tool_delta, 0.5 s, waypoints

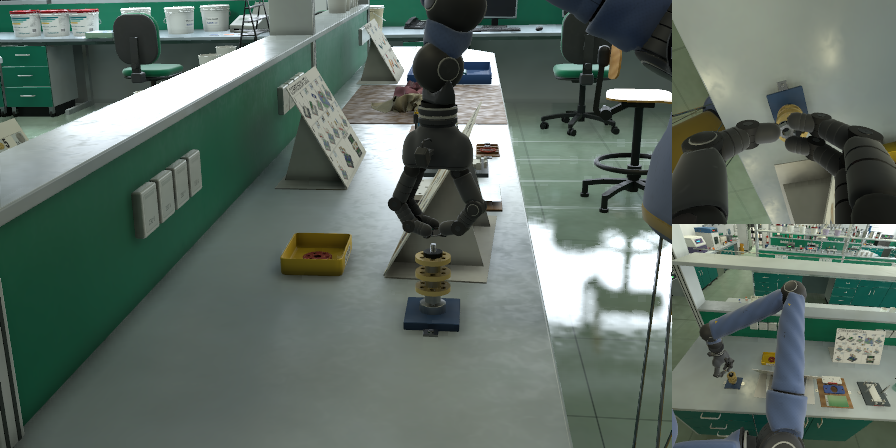R 149 433 1306, 0 100 -1, -89 0 47, 6, tips 0 -16 158, 15 13 160, -15 12 160. Camera 590, -1 30 95, 100 3 0

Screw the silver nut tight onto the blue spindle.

R476514515500499478496t500502499i500497499m500498499
